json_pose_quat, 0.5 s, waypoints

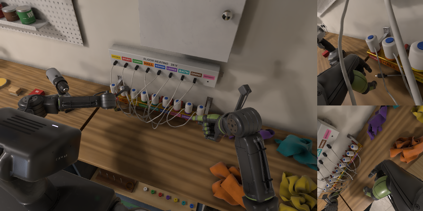R 436 -280 310, 26 87 -43, 38 -50 -78, 16, tips 15 25 124, 15 69 125, 6 43 74, -10 40 66, -22 39 59. L 600 181 53, 26 -9 -96, -52 -85 -6, 15, tips 15 -25 124, 15 -69 125, 6 -43 74, -10 -40 66, -21 -39 60. Base. Camera -59 -299 875, 66 22 -72, 33 -94 1
{"right": {"position": [0.436, -0.280, 0.310], "rotation": [0.490, -0.840, -0.102, -0.212], "gripper": 0.016, "thumb": [0.015, 0.025, 0.124], "index": [0.015, 0.069, 0.125], "middle": [0.006, 0.043, 0.074], "ring": [-0.010, 0.040, 0.066], "little": [-0.022, 0.039, 0.059]}, "left": {"position": [0.600, 0.181, 0.053], "rotation": [0.007, 0.952, -0.272, 0.141], "gripper": 0.015, "thumb": [0.015, -0.025, 0.124], "index": [0.015, -0.069, 0.125], "middle": [0.006, -0.043, 0.074], "ring": [-0.010, -0.040, 0.066], "little": [-0.021, -0.039, 0.060]}, "base": [0.000, 0.000, 0.000]}

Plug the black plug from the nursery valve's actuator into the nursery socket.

{"right": {"position": [0.437, -0.280, 0.309], "rotation": [0.490, -0.839, -0.102, -0.212], "thumb": [0.014, 0.025, 0.124], "little": [-0.021, 0.039, 0.059]}, "left": {"position": [0.629, 0.173, 0.018], "rotation": [0.006, 0.949, -0.280, 0.143], "gripper": 0.007, "thumb": [0.015, -0.032, 0.124], "index": [0.015, -0.063, 0.125], "little": [-0.022, -0.039, 0.060]}}
